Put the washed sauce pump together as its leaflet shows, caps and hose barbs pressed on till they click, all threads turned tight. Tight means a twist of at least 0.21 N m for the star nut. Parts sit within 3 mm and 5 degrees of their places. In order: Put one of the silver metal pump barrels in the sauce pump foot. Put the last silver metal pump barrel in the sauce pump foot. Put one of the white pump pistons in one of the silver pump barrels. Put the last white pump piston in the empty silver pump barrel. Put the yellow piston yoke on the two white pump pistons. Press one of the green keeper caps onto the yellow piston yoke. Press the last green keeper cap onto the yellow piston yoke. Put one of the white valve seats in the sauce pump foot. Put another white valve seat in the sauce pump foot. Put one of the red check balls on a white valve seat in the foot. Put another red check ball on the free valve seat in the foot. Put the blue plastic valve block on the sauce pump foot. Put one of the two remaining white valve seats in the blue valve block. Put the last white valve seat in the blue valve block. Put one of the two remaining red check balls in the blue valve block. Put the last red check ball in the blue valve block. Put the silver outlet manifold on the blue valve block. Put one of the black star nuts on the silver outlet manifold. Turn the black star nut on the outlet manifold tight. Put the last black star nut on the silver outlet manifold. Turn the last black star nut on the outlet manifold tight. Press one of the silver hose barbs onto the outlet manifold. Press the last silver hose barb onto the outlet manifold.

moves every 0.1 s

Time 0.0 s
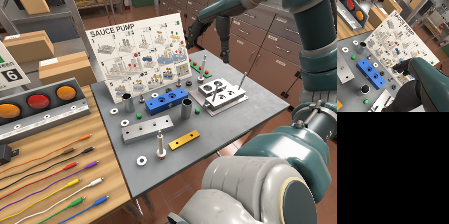C549 R526551354501600500428500569096t515488623i521606624m504606625r487607622l472604602e593563315 E453549

R500500499
hold
Ri501500500r500489501l500498501
R499499498i502500500m501500500r500458494l502476507
Ri502500500m502500500r502437467l506446496
Rm502500500r503449447l507439468
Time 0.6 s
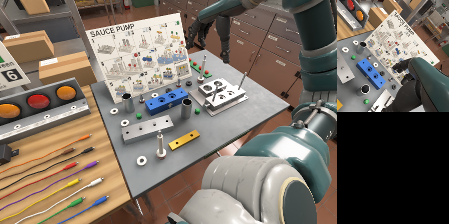C549 R526551354501600500428500569096t515488623i522605624m504606625r487577620l473589608e593563315 E453549

Rr502477457l505461455
Rl501489465
Rr500500496l500500486
Rr500500498l501500497
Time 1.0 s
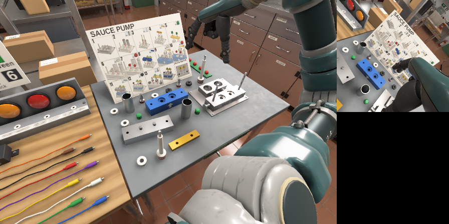C549 R526551354501600500428500569096t515488623i523606624m506606625r490539571l478538563e593563315 E453549

Rr500500498l501500498 B499497499
Rr500500498 B498490495
Rr500500498 B496481490
Rr500500498l500500498 B494471485
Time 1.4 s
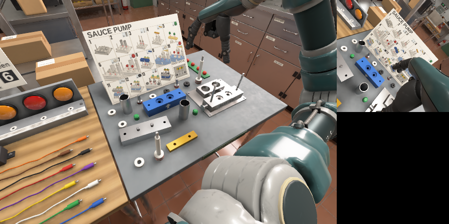C549 R526551354501600500428500569096t515488623i523606624m506606625r490539568l479538562e594563315 E453549

B492463481
Rl500501499 B490457478
Rr500501499 B489455477
B489455477
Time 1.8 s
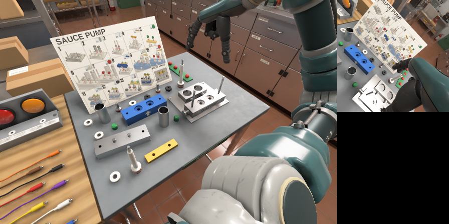C549 R526552354501600500428501569096t515488623i523606624m506606625r490540567l479539560e593563315 E453549

B490457478
R498499498 B492462480
B493469484
B495477488
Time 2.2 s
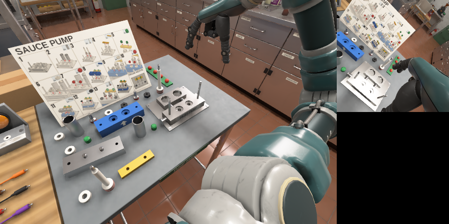C549 R525551354500600500428500569096t515488623i523606624m506606625r490540566l479539560e593563315 E453549

B497487493
B499494496
B500493496
B499484492
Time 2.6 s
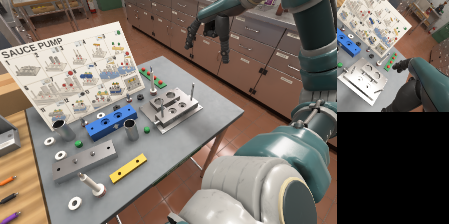C549 R525551353501600500428500569096t515488623i523606624m506606625r490540566l479539560e592563315 E453549

B498473487
B497464482
B497458479
B496455477
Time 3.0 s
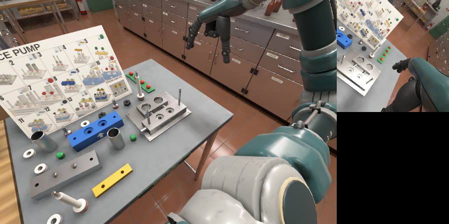C549 R526552354501600500428500569096t515488623i523606624m506606625r490540566l479539560e595563316 E453549

B496454477
B496456478
B497460480
B497466482
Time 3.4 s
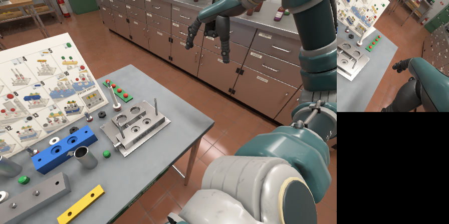C549 R525552354500600500428500569096t515488623i523606624m506606625r490540566l479539560e592563315 E453549

B498473486
B498482491
B499492496
hold
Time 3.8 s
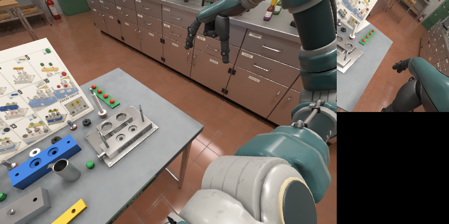C549 R525551353500600500428500569096t515488623i523606624m506606625r490540566l479539560e592563315 E453548

hold
hold
hold
hold
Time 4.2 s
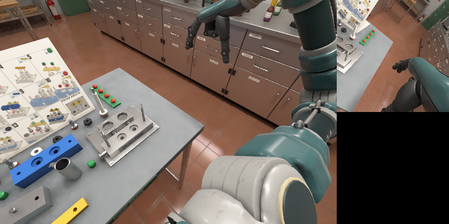C549 R526551354501600500428500569096t515488623i523606624m506606625r490540566l479539560e593563315 E453549

hold
hold
hold
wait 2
R500500499
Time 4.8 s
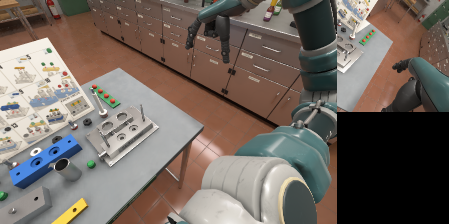C549 R526551354501600500428500569096t515488623i523606624m506606625r490540566l479539560e593563315 E453549

R499501500500501500500
hold
R498501500500501501500e498504501
R498502500500501501500e497506502
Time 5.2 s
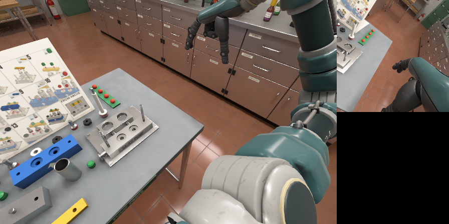C549 R525552354500600500429500570096t515488623i523606624m506606625r490540566l479539560e592563315 E453549

R498502501e498508502
R498503501500502500500e498508502
R497502502501502501500e497507502
R496502502501502501500e497507502
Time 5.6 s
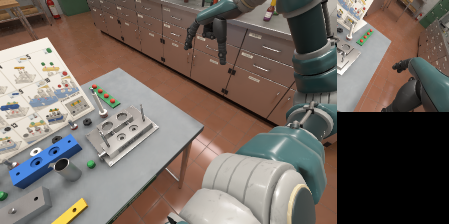C549 R525553355499600500430499572096t515488623i523606624m506606625r490540566l479539560e591566317 E453549

R496503502501502501500e497508502
R496503502500502501500e496508503
R495503502500502501500e495508504
R494502503501502501500e494509505
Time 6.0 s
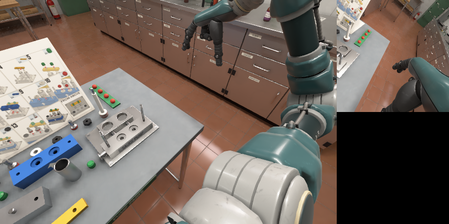C549 R523555357497600501432498574096t515488623i523606624m506606625r490540566l479539560e589568318 E453549

R493502502501503501500e493509506
R492502502501503501500e491508507
R491502502501502501500e491508507
R490501503502502501500e491508507
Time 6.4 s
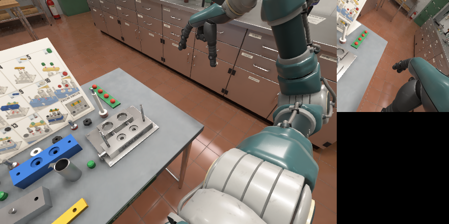C549 R519556358496600502435496576096t515488623i523606624m506606625r490540566l479539560e586571321 E453549

R489500503502502501500e490507508
R488499503503502501500e489506509
R487498502503502501500e489506509
R487497501503502501500e489505509
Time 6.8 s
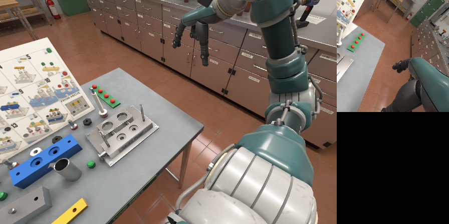C549 R515555360495600506437492577096t515488623i523606624m506606625r490540566l479539560e582572325 E453549

R486495501503502501500e488504510
R485495501503502501500e486504511
R484495501503502502500e485504511
R482496499502502502500e485504511
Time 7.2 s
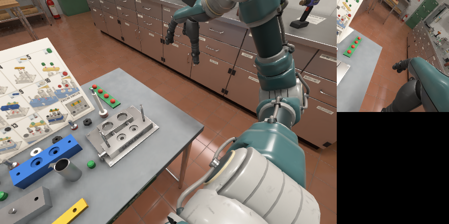C549 R508553361493599510439488579096t515488623i523606624m506606625r490540566l479539560e577572329 E453549

R478497497501502503500e483504512
R473498494499501504500e480504513
R468501490497499505500e478506513
R463503486494498506500e474506514
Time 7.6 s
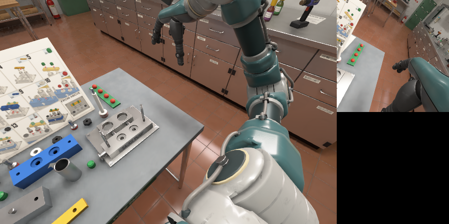C549 R496553359488599508440486579096t515488623i523606624m506606625r490540566l479539560e570572334 E453549

R459504482492497506500e473505514
R456504478491497506500e471503514
R455503474492496505500
R455502471492496504500e469498514
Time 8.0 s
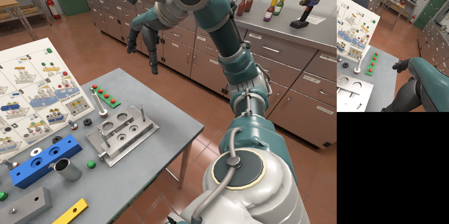C549 R478555349481598496437491577096t515488623i523606624m506606625r490540566l479539560e558573340 E453549

R457500469493496503500e470493513
R460499468493496502500e473488511
R464499467494496500500e476485510
R467499466496497499500e477482509
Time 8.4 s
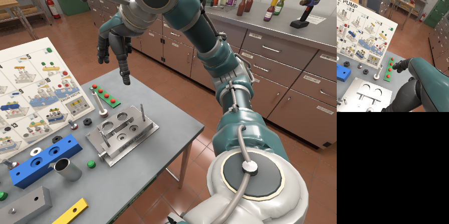C549 R463555336481597486434497575096t515488623i523606624m506606625r490540566l479539560e545567346 E453549

R470499467497498498500e477480508
R473500468498498498500e479476505
R477501470499499497500e482475504
R480501471500500497500e483473503
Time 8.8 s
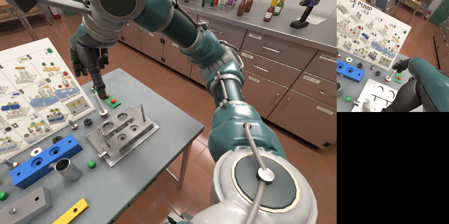C549 R453556324485598484432501573096t515488623i523606624m506606625r490540566l479539560e535559349 E453548

R483502473500501496500
R486503476501502496500e485474500
R488504479502503495500e490469499
R492503481503503496500e494469498
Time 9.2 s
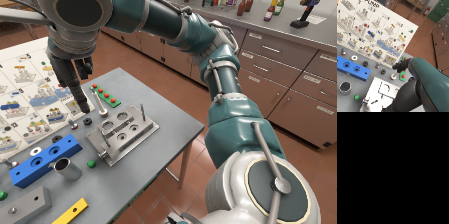C549 R447557316491599487435504576096t515488623i523606624m506606625r490540566l479539560e528547349 E453549

R493504483503503496500e490474497
R494505487503504496500e492475496
R496505490503504496500e494476495
R498504491503505497500e496478495
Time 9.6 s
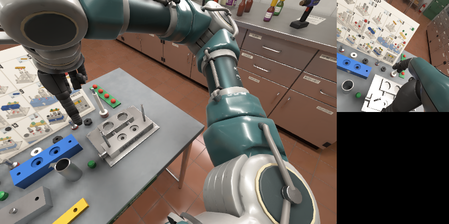C549 R446559312495600492439504579096t515488623i523606624m506606625r490540566l479539560e524536348 E453549

R499503493504505497500e497479495
R499503495504504498500e497483495
R499502496503504498500e498484495
R500502497503504498500e499486496
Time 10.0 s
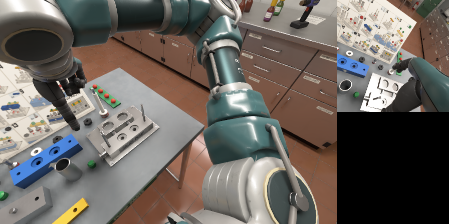C549 R446560310498600496445502583096t515488623i523606624m506606625r490540566l479539560e522528345 E453549

R501502498503504498500e500487496
R501502498
R501501498502502499500e501493498
Re501494498
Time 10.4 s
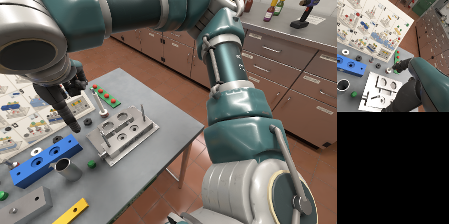C549 R446561311500600500448500585096t515488623i523606624m506606625r490540566l479539560e521524344 E453549

hold
R500500498500501500500
hold
hold
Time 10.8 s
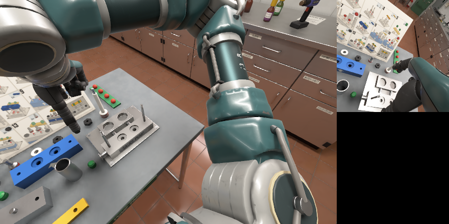C549 R446562311500600500449500586096t515488623i523606624m506606625r490540566l479539560e521523344 E453549

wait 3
R500499497
hold
hold
R500500498
hold
Rt500502501i500495501m500498500
R496504496t500507501i500489501m500492500e499496498
